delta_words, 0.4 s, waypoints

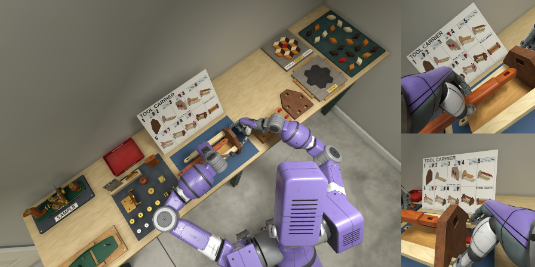R 95 1239 474, -50 78 -37, -60 0 80, 61, tips 15 -5 124, 15 99 125, 6 44 74, -10 40 66. L -53 1197 359, 1 100 0, 53 0 -85, 18, tips 17 -34 125, 22 -67 124, 4 -66 124, -10 -40 66. Base. Camera 1349, -7 93 36, 100 8 0

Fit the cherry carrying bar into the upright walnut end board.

R left 10 down 13 near 2 tipaway 0 close 1t500499501i500499500m500500500r500501499 L right 6 away 11 close 15t502472489i499513496m501513494r500500499 B500500500
